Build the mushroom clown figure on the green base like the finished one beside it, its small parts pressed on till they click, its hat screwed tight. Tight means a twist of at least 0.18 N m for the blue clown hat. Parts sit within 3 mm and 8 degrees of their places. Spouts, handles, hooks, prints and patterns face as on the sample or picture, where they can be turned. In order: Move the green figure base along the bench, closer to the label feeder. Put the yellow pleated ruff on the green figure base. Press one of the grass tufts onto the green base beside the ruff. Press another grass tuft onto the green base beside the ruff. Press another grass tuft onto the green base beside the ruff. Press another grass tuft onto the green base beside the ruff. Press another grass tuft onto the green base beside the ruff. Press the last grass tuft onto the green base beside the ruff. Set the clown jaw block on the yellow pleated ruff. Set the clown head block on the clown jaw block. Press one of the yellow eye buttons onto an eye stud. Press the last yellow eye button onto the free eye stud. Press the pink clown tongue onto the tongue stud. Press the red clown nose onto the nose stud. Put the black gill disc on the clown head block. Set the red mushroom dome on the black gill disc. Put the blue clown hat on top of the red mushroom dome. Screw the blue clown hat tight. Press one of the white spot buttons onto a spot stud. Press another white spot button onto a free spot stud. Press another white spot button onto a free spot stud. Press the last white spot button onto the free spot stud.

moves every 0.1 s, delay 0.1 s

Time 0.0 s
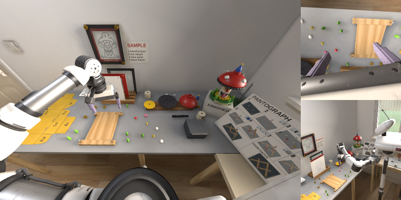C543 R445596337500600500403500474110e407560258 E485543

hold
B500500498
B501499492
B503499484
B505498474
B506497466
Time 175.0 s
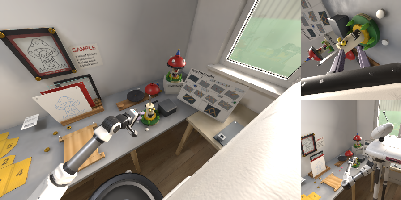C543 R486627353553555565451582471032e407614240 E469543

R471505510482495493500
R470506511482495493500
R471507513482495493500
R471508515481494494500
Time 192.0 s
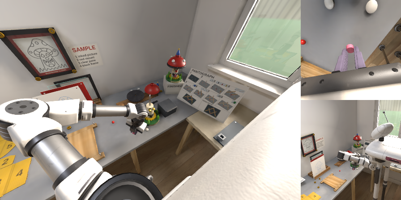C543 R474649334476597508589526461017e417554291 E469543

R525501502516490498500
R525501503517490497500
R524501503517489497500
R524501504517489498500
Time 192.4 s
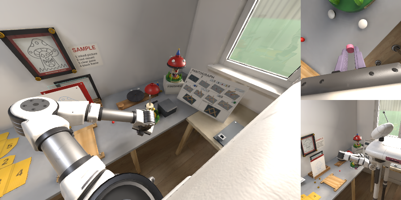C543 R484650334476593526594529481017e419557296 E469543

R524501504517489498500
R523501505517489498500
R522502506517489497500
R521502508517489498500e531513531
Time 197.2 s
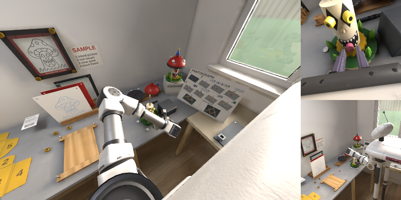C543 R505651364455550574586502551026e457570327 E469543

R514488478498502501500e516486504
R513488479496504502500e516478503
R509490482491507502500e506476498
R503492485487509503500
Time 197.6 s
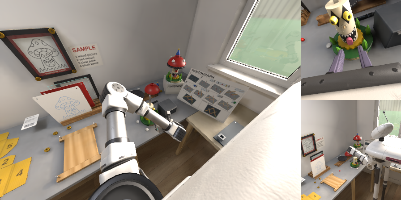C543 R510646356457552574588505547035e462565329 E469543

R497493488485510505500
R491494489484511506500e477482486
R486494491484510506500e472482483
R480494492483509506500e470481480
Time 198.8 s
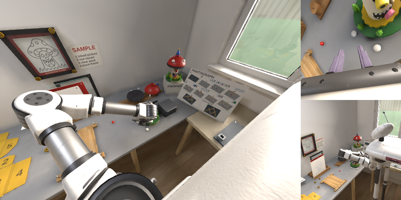C543 R478639350467587538594535501035e422552298 E469543

R445500508491503491500e470503448
R447502509494504488500e473509448
R447503511498505486500e476512447
R447505512502505486500
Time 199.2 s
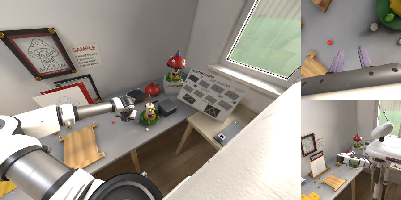C543 R456640353481594528597522492035e409555277 E469543

R448507514506506487500
R450509515509508489500
R458513514512509491500
R468515513513508492500
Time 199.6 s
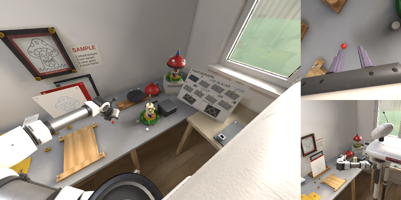C543 R436642359501593537599505484035e402564259 E469543

R482515510511507494500
R492512507507505496500
R499507503504503498500
R500503501
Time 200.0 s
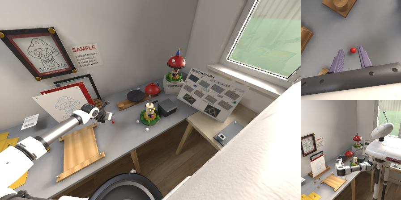C543 R429647363512587548597500476035e400575250 E469543

hold
hold
R501509501
R502517502
R502525502
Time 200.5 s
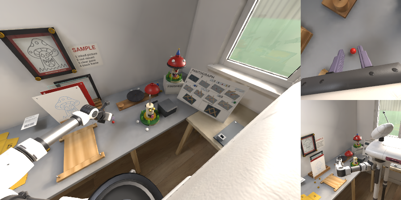C543 R429649363512586549597500476035e400577249 E469543

R502525502
R501522502
R501515501
R500508500
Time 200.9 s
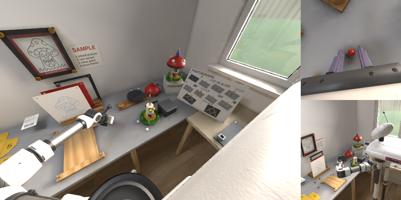C543 R430658364512586549597500476035e400582252 E469543

R500503500
hold
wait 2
R500500500500501500465
hold
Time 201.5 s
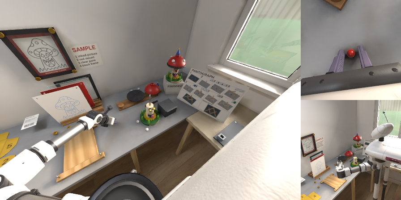C543 R430660364512586549597500476035e400584252 E469543

hold
hold
hold
hold
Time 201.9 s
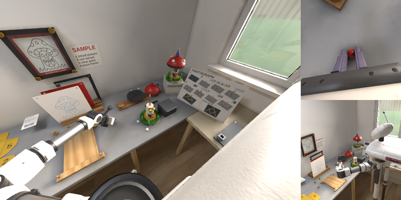C543 R430660364513586549597500475020e400584252 E469543

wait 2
R500491500500500501500
R500482499499502503500
R502477499499506507500
R505478498498510511500
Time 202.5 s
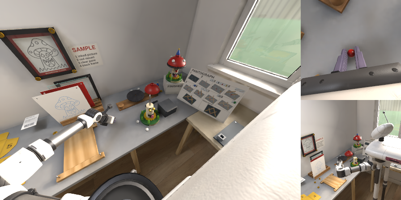C543 R430656364511587548596502474019e400581252 E469543

R510480498498512513500
R513481497498513514500
R517483497498514515500
R518485497498514515500
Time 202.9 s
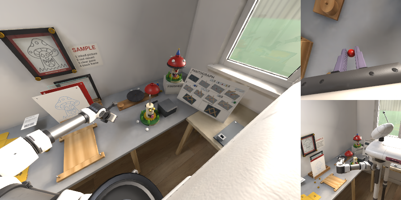C543 R434648363503589545589519458019e400571255 E469543

R521486496498514514500
R522487496498513514500
R524488496498513514500
R524489496498513515500
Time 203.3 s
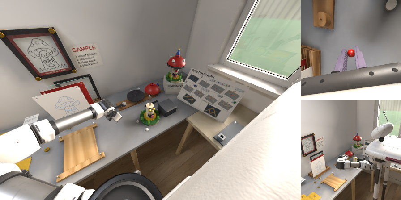C543 R443642361493590543574534442019e403562261 E469543

R525490496498514515500
R526491496499514515500
R527491496498513514500
R527492496498513514500e511491524
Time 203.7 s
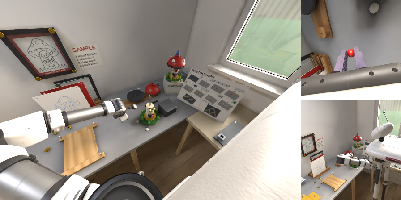C543 R453639359483588544553546429019e407554269 E469543

R527492497498513514500e510499525
R527493497498513515500e509502526
R528493497498513515500e511502528
R529493497498513515500e512504529
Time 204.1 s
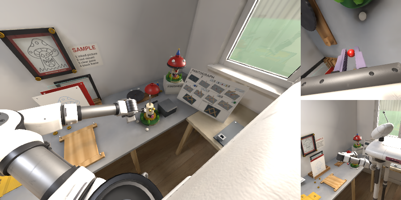C543 R463636358473585546529553420019e411552279 E469543

R528494497498513514500
R528494497498513514500
R528495498498514515500e521498531
R528495498498514515500e521506531
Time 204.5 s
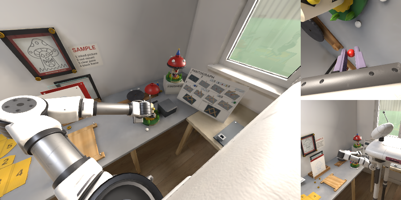C543 R475633356466580550503554416019e418552291 E469543

R528496499498513515500e522504531
R527496499499513515500
R527496499498513515500
R526496500498513514500
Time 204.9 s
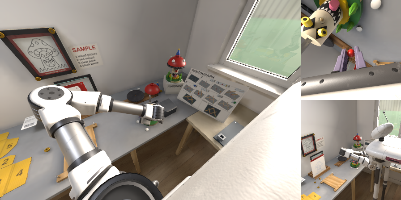C543 R485632356459573556476550417019e427552303 E469543

R525497501498513514500
R525498501498514514500
R524499501498514515500
R522498502498513515500
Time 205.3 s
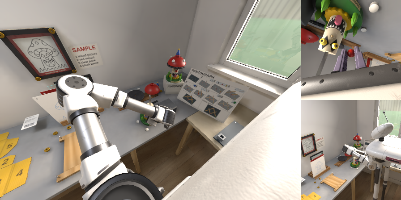C543 R496630356457566562452541423019e440549313 E469543

R520499503498513515500
R519500504498513514500
R517501505498513514500
R514502506499513514500
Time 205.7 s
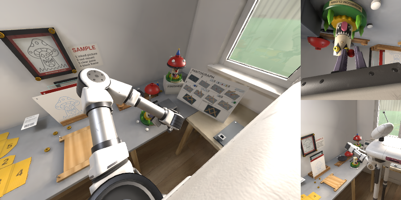C543 R503630357456558568432527432019e453547320 E469543

R510503508499513514500
R506503508498512513500
R502503508498509510500e505500502
R500502506499507507500e498505501
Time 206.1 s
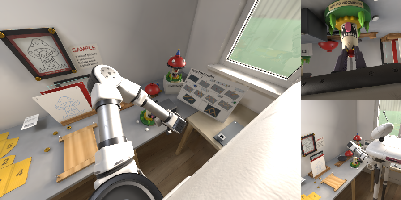C543 R507631360458551575417512445019e461545323 E469543

R498502504
hold
R500500500500500500500
hold
hold
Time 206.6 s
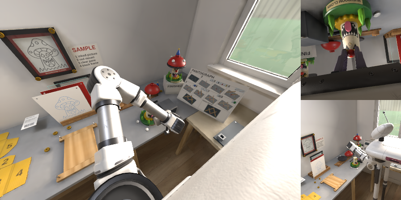C543 R507632361459550576414508449019e460546323 E469543

R500508501500501500500
R499516502500502500500
R499518503499502500500
R499514504499502500500
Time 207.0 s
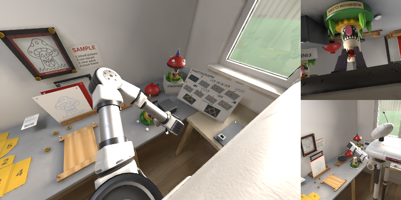C543 R507636362460550577414508450019e461548324 E469543

R498508504
R497504504
R496500506
R496500506
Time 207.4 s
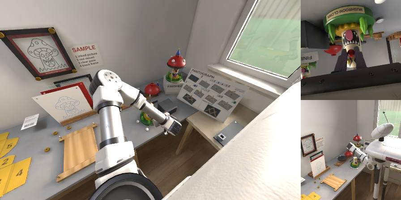C543 R506639363461550577413507451019e460550324 E469543

R496500506
R497500505
R498500504
R498500504
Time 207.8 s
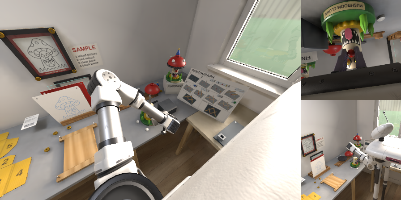C543 R505639366461550577413507451019e459550324 E469543

hold
hold
hold
R498500503e496504500
R497500504e492507499
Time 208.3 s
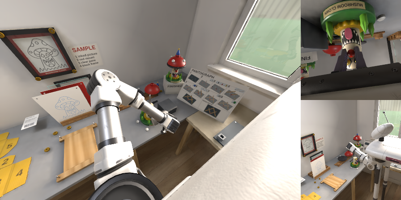C543 R504639366461551577413507451019e459550324 E469543

Re492506499
hold
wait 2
R498500502
R500500500
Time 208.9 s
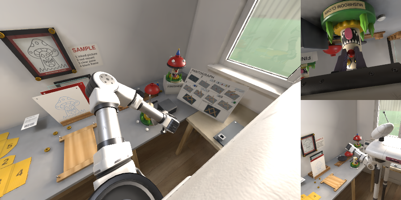C543 R504639366462551577413507452019e457552323 E469543

R501500498
R502500497
hold
hold
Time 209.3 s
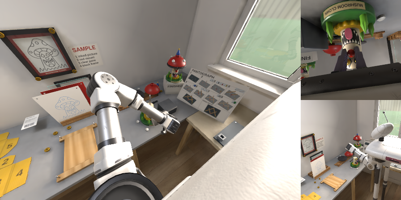C543 R505639366461550577413508451019e457552324 E469543

R501500497
R502500496
hold
hold
R502500496500500499510
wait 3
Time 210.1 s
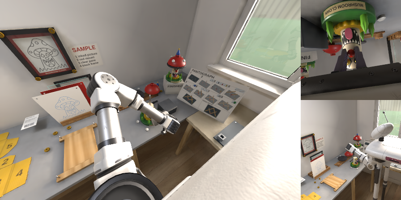C543 R505639365461550578413508451022e457552324 E469543

hold
hold
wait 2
R504496493
R508492486
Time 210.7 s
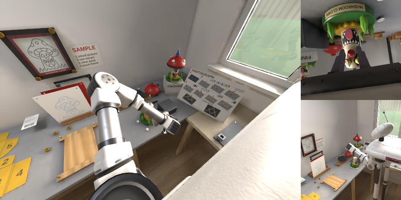C543 R505639365462550577413508451029e458552324 E469543

R512488479
R513486476
R512488478
R509490484
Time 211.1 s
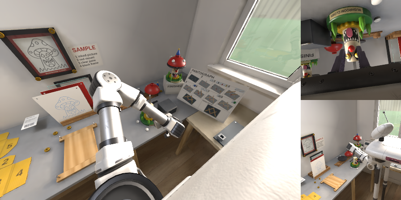C543 R509635357462550577413508452029e460551324 E469543

R504495491
hold
hold
hold
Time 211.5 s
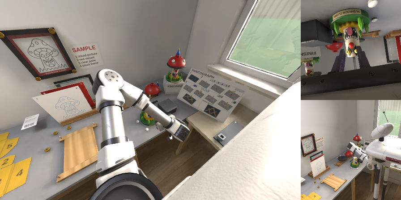C543 R511632353462550577413508451029e462550325 E469543

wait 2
B493496500
B480490500
B464483500
B452477500
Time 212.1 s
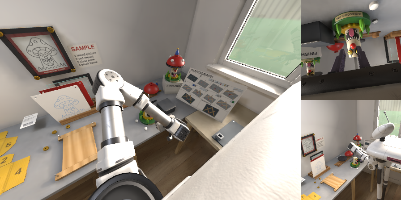C543 R511632353462551577413508451029e461550325 E469543

B445474500
B444474501
B449476500
B459481500
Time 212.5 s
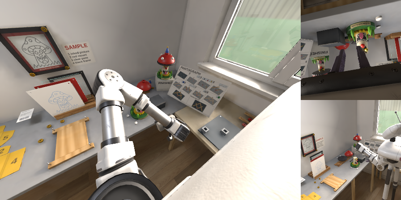C543 R511632353461550577413508451029e460550327 E469543

B473487500
R499501501 B488494500
hold
hold
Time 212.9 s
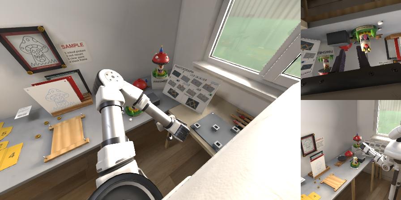C542 R511632353461550577413508451029e462550325 E469543

hold
hold
hold
hold
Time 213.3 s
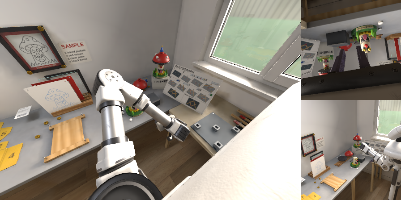C543 R511632353461550577413508451029e462550325 E469543

R497500497500498497500
R494501493500495493500
R489501490499492489500
R486502490499490487500
R484502492499489485500
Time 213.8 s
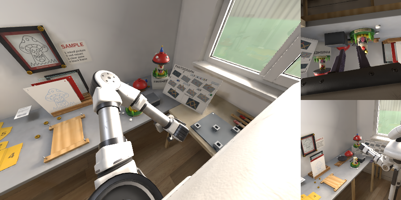C543 R509632351461554575417515446029e458551324 E469543

R483502494499488484500
R482501496499488484500
R482501497499488484500
R482501499499488484500
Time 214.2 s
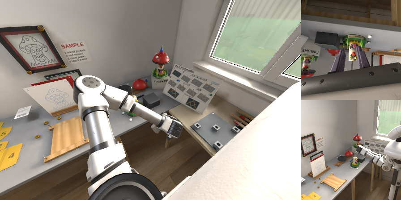C543 R502633348462563568431530434029e445553318 E469543

R482501501498487483500
R481501503499488483500
R481501504499488484500
R481502505499488484500
